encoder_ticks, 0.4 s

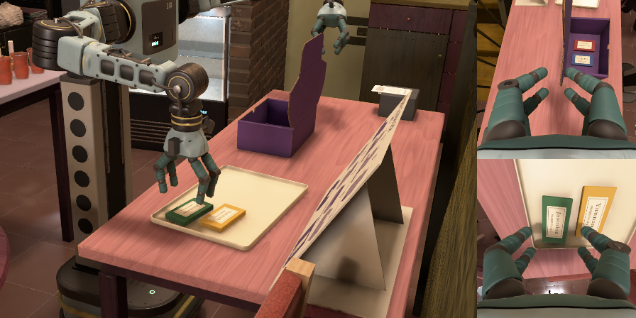R joints 102 79 -109 82 94 -83 11, 453 -514 848, 0 1 -100, 99 -14 -1, 70, tips 19 -43 131, 19 43 131, -19 43 131, -19 -43 131. L joints 105 53 -95 81 129 -72 29, 564 185 1018, 14 -63 -76, -99 -11 -9, 25, tips 19 21 131, 19 -21 131, -19 -21 131, -19 21 131. Torso joints 610. Base. Camera 923 -1469 1366, -33 86 -39, 93 37 3
3211,2948,804,2985,3113,1102,2169,70,19,-43,131,19,43,131,-19,43,131,-19,-43,131,3239,2655,962,2965,3519,1231,2377,25,19,21,131,19,-21,131,-19,-21,131,-19,21,131,610,0,0,2048

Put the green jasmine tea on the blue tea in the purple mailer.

3206,2949,807,2977,3110,1104,2220,71,19,-43,131,19,44,131,-19,44,131,-19,-44,131,3240,2655,962,2965,3519,1231,2377,26,19,21,131,19,-21,131,-19,-21,131,-19,21,131,610,0,0,2048
